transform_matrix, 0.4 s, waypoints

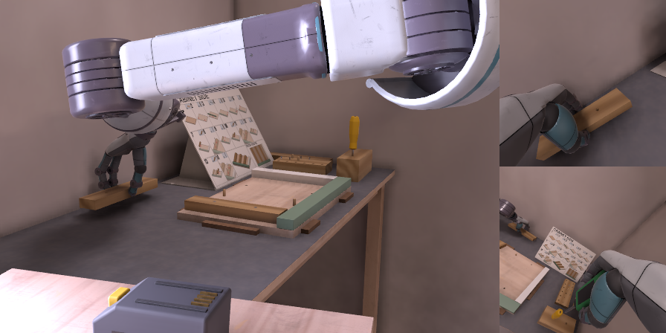R 732 -388 1314, -1 1 -100, 88 47 0, 35, tips 7 27 152, 30 78 153, 7 87 155. L 860 325 899, 0 0 -100, -88 -48 0, 44, tips 22 -44 151, 30 -109 155, 6 -109 154. Base. Camera -450 855 1259, 80 -56 -21, -57 -82 0
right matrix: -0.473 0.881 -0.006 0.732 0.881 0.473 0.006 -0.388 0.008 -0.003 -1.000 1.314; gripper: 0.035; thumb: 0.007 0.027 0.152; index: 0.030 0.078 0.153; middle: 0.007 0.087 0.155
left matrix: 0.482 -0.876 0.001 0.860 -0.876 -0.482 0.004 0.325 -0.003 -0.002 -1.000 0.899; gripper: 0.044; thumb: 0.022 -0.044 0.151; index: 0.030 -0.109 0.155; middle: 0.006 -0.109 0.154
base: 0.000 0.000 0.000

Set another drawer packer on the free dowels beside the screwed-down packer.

right matrix: -0.473 0.881 -0.005 0.731 0.881 0.473 0.004 -0.388 0.006 -0.003 -1.000 1.315; gripper: 0.020; thumb: 0.015 0.060 0.144; index: 0.030 0.060 0.147; middle: 0.007 0.072 0.149
left matrix: 0.193 -0.981 0.004 0.820 -0.981 -0.193 0.004 0.276 -0.003 -0.005 -1.000 0.930; gripper: 0.030; thumb: 0.025 -0.069 0.141; index: 0.029 -0.088 0.154; middle: 0.006 -0.101 0.153
